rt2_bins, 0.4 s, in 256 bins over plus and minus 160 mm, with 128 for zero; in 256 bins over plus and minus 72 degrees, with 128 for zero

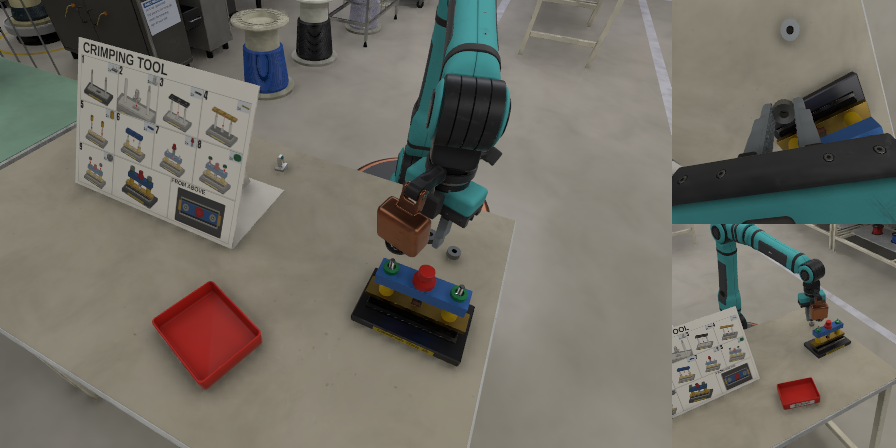R 643 168 101, 0 1 -100, 27 96 1, 23. Base. Camera 1091 219 564, -61 -31 -73, -48 88 3

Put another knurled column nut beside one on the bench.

0 125 130 98 128 128 63 255 128 128 128
